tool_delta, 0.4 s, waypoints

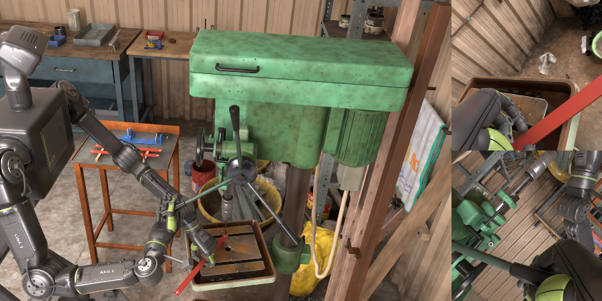R -120 797 970, 5 -78 63, 22 62 75, 0, tips 13 57 118, 20 57 125, 5 38 119, -11 44 119, -27 50 109. L -33 1168 1059, -2 100 -1, -83 -1 55, 7, tips 18 -31 106, 18 -62 108, 7 -45 63, -10 -42 56, -22 -42 51. Base. Camera 1864, 2 54 84, 100 -4 0

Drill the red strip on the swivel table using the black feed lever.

R504503489500501499500t507520487i500481492m500501501r500499500l499500500 L500499501500500500493t501494497i501507497m500500500r500500500l500500500 B500500500
